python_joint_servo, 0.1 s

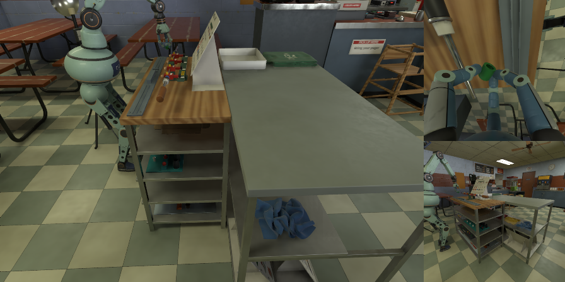R joints -23 21 121 -13 28 -107, 394 158 928, 11 -2 -99, -78 62 -9, 14, tips 0 -34 146, 7 2 146, -4 0 146. Torso joints 288. Base. Camera 662 -1657 1332, 3 83 -56, 100 -3 0
arm.servo_j([-0.403, 0.360, 2.104, -0.231, 0.482, -1.867])
arm.gripper.move(0.014)
arm.move_thumb(0.000, -0.034, 0.146)
arm.move_index(0.007, 0.002, 0.146)
arm.move_middle(-0.004, 0.000, 0.146)
torso.move(0.288)
base.move(0.000, 0.000, 0.000)

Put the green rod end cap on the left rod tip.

arm.servo_j([-0.515, 0.399, 2.025, -0.273, 0.521, -1.954])
arm.move_thumb(0.000, -0.024, 0.143)
arm.move_index(-0.007, -0.004, 0.137)
arm.move_middle(0.010, -0.006, 0.137)
